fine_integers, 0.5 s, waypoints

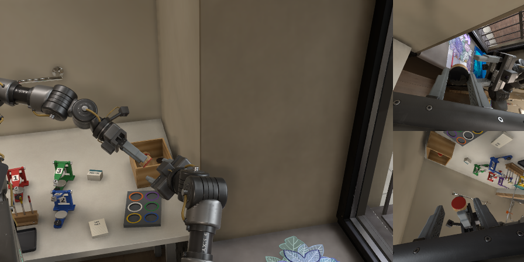R 521 193 313, -12 93 -36, -84 -28 -46, 56. L 497 264 315, 58 -63 -51, -15 -70 69, 36. Camera 193 -846 1091, 34 79 -51, 92 -40 -1
52144,19301,31276,-18060,9045,7706,5579,49675,26446,31532,22161,1315,7971,3581

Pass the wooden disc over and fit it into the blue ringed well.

51136,24722,30373,-18090,9049,7728,5579,49682,26455,31513,22172,1315,7969,2590
